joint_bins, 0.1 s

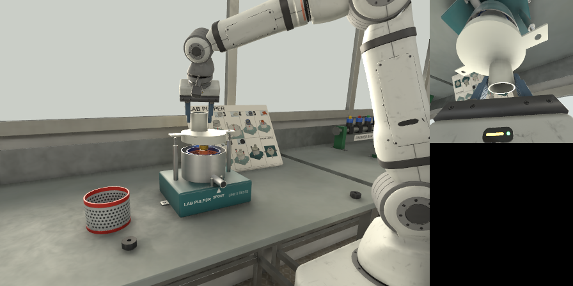R joints -39 10 96 -30 62 75, 531 252 246, 46 -20 -86, 41 91 1, 54. Torso joints 407. Camera -162 568 332, 86 -46 -21, -47 -88 2

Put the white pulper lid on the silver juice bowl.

128 128 129 128 127 128 111 128
